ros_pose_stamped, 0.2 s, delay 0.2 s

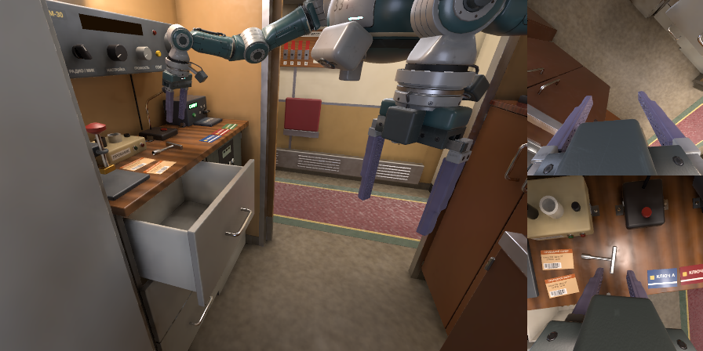R 458 -367 909, 14 -22 -97, -84 -54 0, 40. L 305 298 909, 0 0 -100, 0 -100 0, 80. Camera 598 451 1090, -45 -78 -44, -87 49 2
right_pose: {position: {x: 0.4576, y: -0.3670, z: 0.9091}, orientation: {x: 0.871, y: -0.474, z: 0.114, w: 0.064}}
right_gripper: {position: 0.0400}
left_pose: {position: {x: 0.3048, y: 0.2984, z: 0.9090}, orientation: {x: -1.000, y: 0.000, z: 0.000, w: 0.000}}
left_gripper: {position: 0.0800}

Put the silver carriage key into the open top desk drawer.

right_pose: {position: {x: 0.4578, y: -0.3670, z: 0.8682}, orientation: {x: 0.871, y: -0.474, z: 0.113, w: 0.064}}
left_pose: {position: {x: 0.3048, y: 0.2986, z: 0.8685}, orientation: {x: -1.000, y: 0.000, z: 0.000, w: 0.000}}
